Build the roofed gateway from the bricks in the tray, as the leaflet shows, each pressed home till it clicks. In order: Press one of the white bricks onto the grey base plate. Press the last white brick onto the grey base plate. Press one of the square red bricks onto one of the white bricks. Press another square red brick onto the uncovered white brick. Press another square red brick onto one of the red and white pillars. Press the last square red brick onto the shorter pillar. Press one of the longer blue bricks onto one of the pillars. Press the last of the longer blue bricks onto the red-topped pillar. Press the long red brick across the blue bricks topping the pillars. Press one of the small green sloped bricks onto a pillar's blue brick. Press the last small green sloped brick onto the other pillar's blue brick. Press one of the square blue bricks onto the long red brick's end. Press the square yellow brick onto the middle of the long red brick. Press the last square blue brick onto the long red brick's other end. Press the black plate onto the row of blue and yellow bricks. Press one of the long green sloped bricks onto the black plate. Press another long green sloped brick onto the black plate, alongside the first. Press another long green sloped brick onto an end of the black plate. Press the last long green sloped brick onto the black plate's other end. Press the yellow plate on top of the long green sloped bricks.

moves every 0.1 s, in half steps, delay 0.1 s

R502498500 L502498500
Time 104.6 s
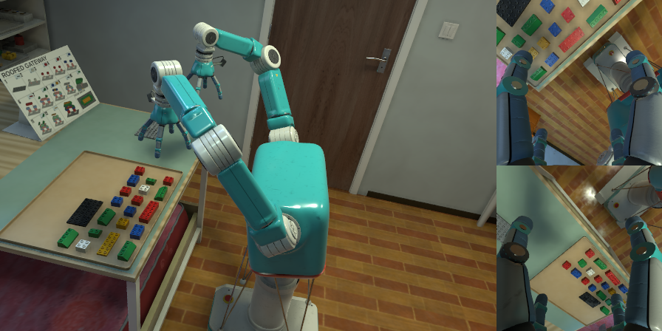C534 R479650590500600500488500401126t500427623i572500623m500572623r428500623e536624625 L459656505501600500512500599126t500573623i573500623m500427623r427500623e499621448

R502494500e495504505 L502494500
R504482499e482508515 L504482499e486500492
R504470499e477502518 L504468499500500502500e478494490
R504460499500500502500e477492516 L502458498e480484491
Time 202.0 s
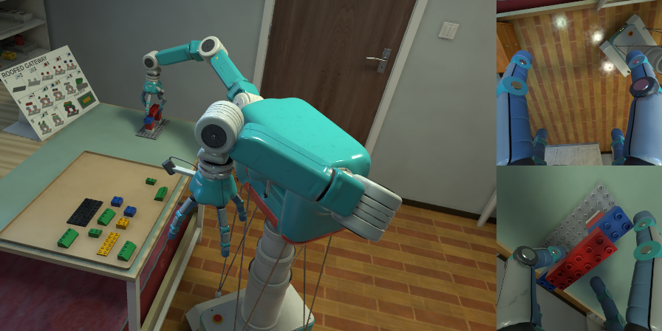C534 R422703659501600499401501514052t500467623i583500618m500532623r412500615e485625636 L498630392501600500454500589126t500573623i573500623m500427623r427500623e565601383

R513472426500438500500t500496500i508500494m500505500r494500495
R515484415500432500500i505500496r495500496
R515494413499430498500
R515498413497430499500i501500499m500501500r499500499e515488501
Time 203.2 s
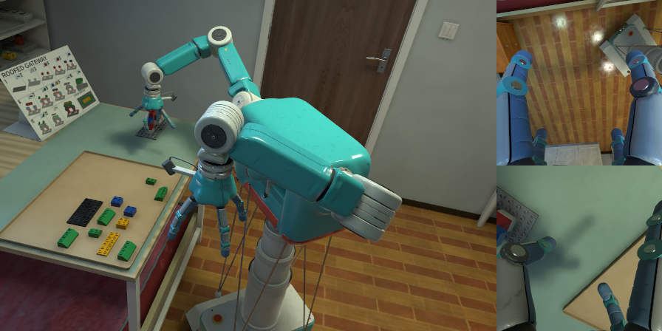C534 R431699607500600501475501403073t500456623i594500610m500543623r404500609e491616635 L498630392501600500454500589126t500573623i573500623m500427623r427500623e565601383

R515516413499430498500
R515516415498432501500
R517516414498432501500
R517516414500432500500
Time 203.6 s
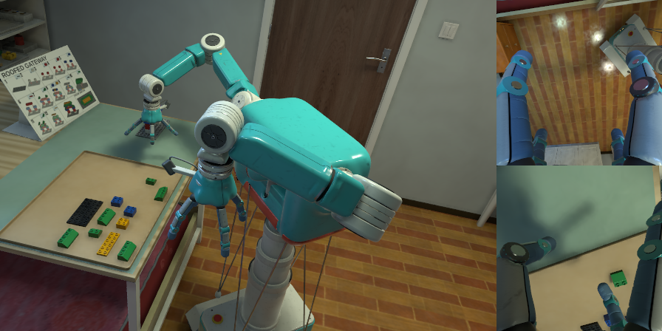C534 R434703589500600501527501404073t500456623i594500610m500543623r404500609e484624634 L498630392501600500454500589126t500573623i573500623m500427623r427500623e565601383

R515516413499430498500
R515518415499430498500
R515522419498432501500
R515524425498432501500e452550464
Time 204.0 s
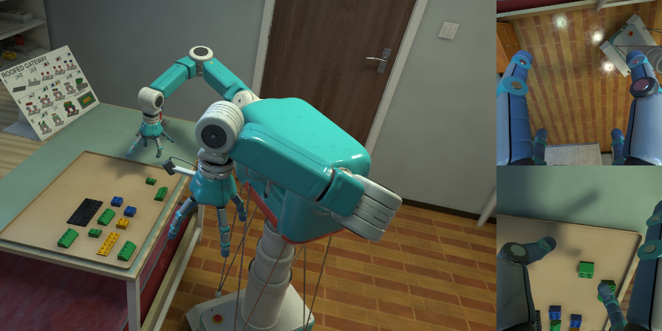C534 R437707570500600501571500430073t500456623i594500610m500543623r404500609e472637631 L498630392501600500454500589126t500573623i573500623m500427623r427500623e565601383

R512522437500434500500e456542464
R509518453500444500500e468536469
R508514468499460498500
R505506484498480501500
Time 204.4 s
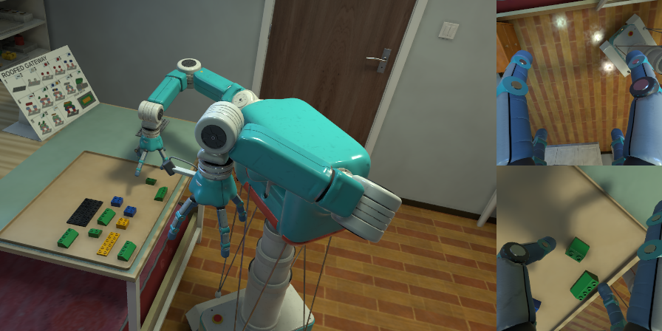C534 R439712556500600501595500470073t500456623i594500610m500543623r404500609e463647623 L498630392501600500454500589126t500573623i573500623m500427623r427500623e565601383

hold
R503498501500500500500
hold
R501502502t500504500i502500498m500496500
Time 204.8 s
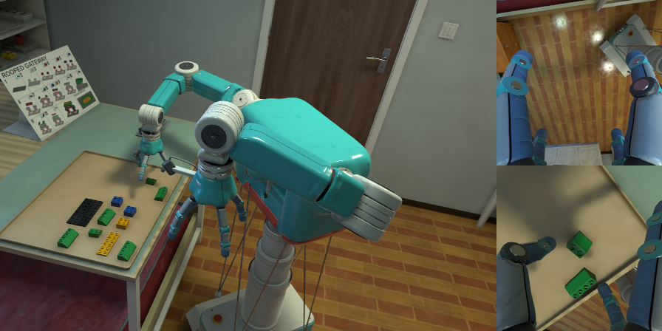C534 R440713554500600500598500479073t500456623i594500610m500543623r404500609e462649622 L498630392501600500454500589126t500573623i573500623m500427623r427500623e565601383

R501528502t500512500m500488500
R501554502t500512500m500488500
R501558502t500512500m500488500
R500544500t500512500m500488500
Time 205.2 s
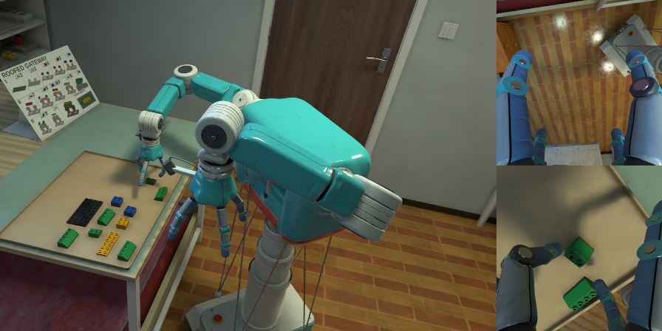C534 R440721554500600500598500479053t500467623i594500611m500534623r404500609e462652622 L498630392501600500454500589126t500573623i573500623m500427623r427500623e565601383

R500528500t500512500m500488500
R500514500t500512500m500488500
R503504501t500503499i502500498m500495499
R503500501t500510495i500500499m500484493r503500503
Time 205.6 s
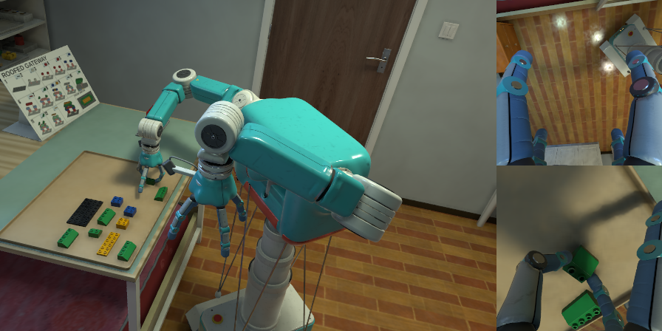C534 R439727554500600500598500479028t500480624i594500611m500522624r404500609e462656621 L498630392501600500454500589126t500573623i573500623m500427623r427500623e565601383

Rt500519489i498500502m500473484r505500504
Rt500524486i496500503m500468479r505500504
R500494500i496500503r505500504
R502482499i495500503r505500504
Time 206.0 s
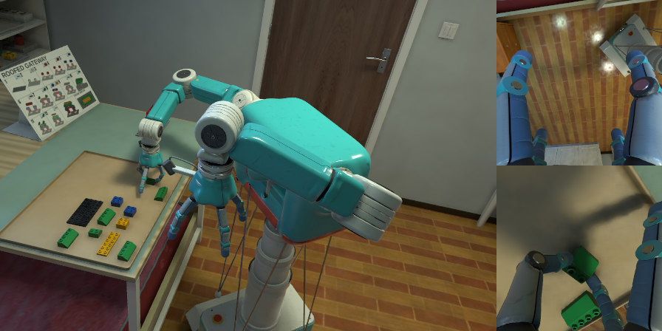C534 R439727554500600500598500479025t500482622i590500614m500520622r409500613e462656621 L498630392501600500454500589126t500573623i573500623m500427623r427500623e565601383

R501468502500502500500i494500504m500468479r505500504
R499454504500514500500i494500504r506500504
R498444511500528500500i494500503r506500504
R493446530500544500500
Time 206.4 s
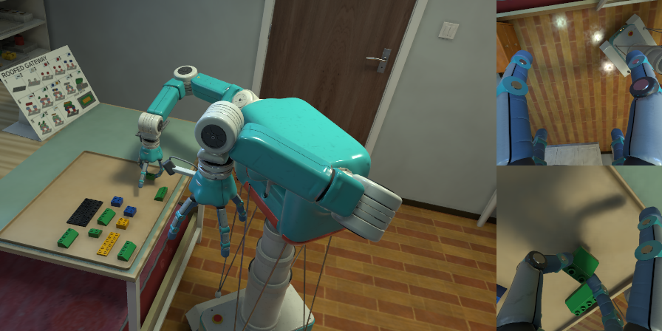C534 R439720555500600500596500472025t500482622i584500618m500520622r414500617e462653622 L498630392501600500454500589126t500573623i573500623m500427623r427500623e565601383

R491452547500556500500i497500502r504500502
R488462559500562500500i495500502
R486466564500566500500
R485470567500566500500i498500501r503500501
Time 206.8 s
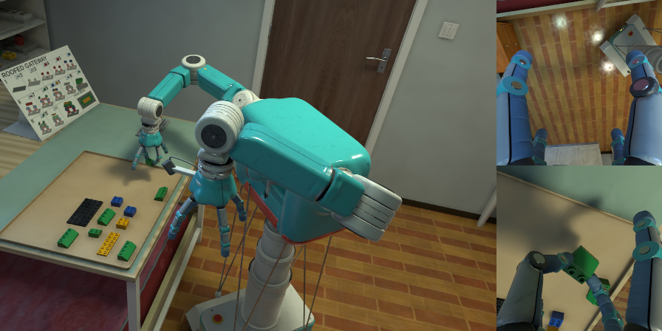C534 R437711565500600500576500435025t500482622i578500621m500520622r419500620e468643628 L498630392501600500454500589126t500573623i573500623m500427623r427500623e565601383

R485474568500564500500i499500501r504500502
R487474566500562500500
R487472566500564500500r503500501
R485474567500564500500
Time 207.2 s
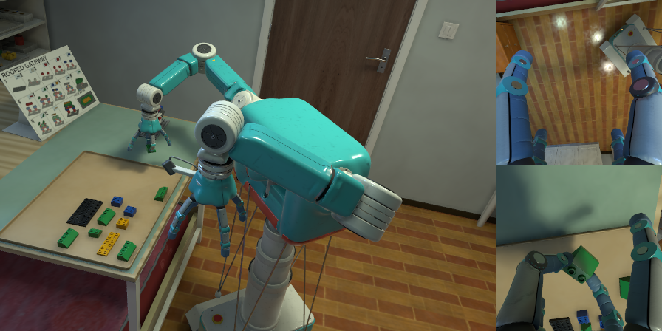C534 R434705579500600500537499407025t500482622i576500622m500520622r423500621e477632633 L498630392501600500454500589126t500573623i573500623m500427623r427500623e565601383

R485474568500564500500
R485476568500564500500
R485478568500562500500
R485480568500562500500
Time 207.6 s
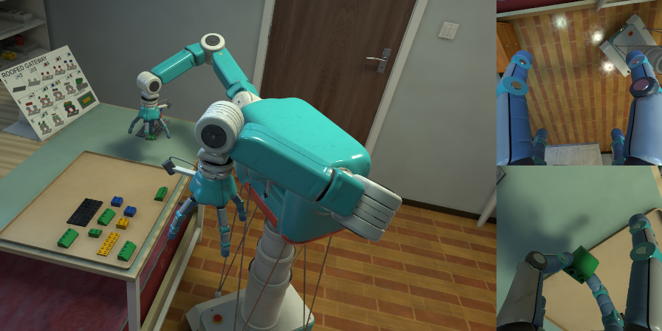C534 R430700594500600499490499401025t500482622i576500622m500520622r425500622e484623635 L498630392501600500454500589126t500573623i573500623m500427623r427500623e565601383

R485482568501564502500
R484486571501564502500
R486488570500564500500
R484492571500564500500
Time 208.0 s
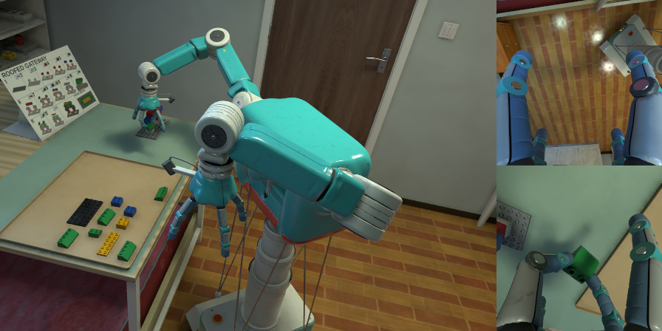C534 R427697609499600499446499416025t500482622i576500622m500520622r425500621e489617635 L498630392501600500454500589126t500573623i573500623m500427623r427500623e565601383

R484494571500564500500
R486496570500562500500
R486498570503564501500
R486500570503564501500
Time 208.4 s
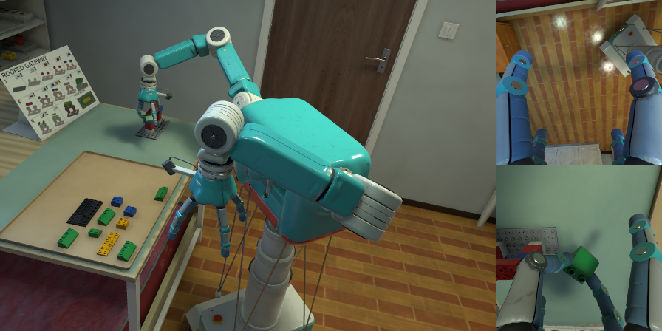C534 R423697624499600499413498451025t500482622i576500622m500520622r425500621e490616634 L498630392501600500454500589126t500573623i573500623m500427623r427500623e565601383

R485504568501562502500
R486506564501562502500
R489508554500560500500
R491508543500550500500
